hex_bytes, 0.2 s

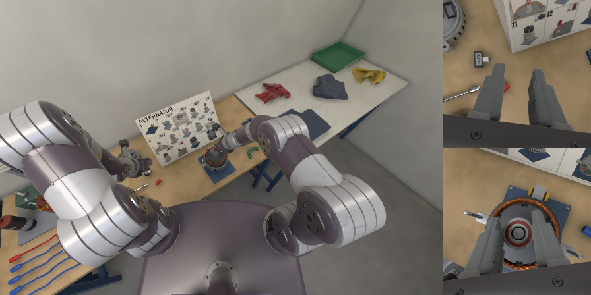R -33 695 429, -51 82 26, 45 -1 89, 33. L -336 650 330, -4 83 55, 100 0 6, 29. Base. Head 0 58. Camera 873, 0 85 53, 100 0 0

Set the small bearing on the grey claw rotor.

801803803800800800FFF800800800800800800B02800800800800800
